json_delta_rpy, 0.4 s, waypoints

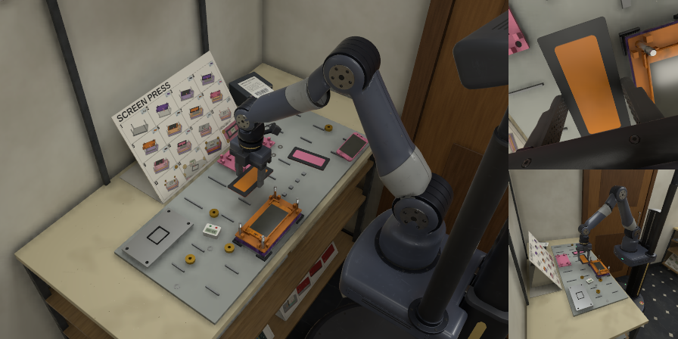R 524 48 110, 0 4 -100, -100 1 0, 65. Base. Camera -93 852 1153, 42 -57 -71, -80 -60 -1

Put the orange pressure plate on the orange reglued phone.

{"arm": {"position": {"x": -76.6, "y": 43.1, "z": 20.0}, "rotation": {"roll": -1.7, "pitch": -0.2, "yaw": 0.2}, "grip": 0.55}, "base": {"forward": 0.2, "left": -0.1, "turn_left": 0.0}}
